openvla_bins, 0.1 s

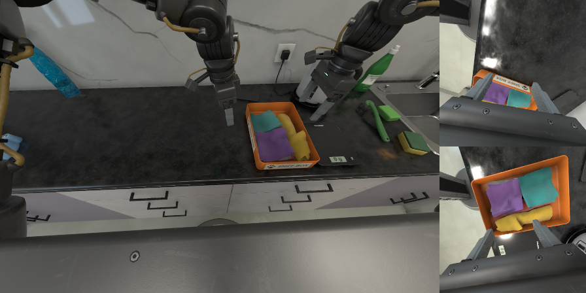R 290 -128 475, -14 58 80, -5 -81 58, 82. L 24 -113 484, 15 57 81, -19 -79 59, 82. Base. Head -3 56. Camera 521, 0 -56 -83

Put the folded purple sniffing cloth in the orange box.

132 130 122 128 129 127 201 112 131 122 129 124 127 201 128 128 128 128 128
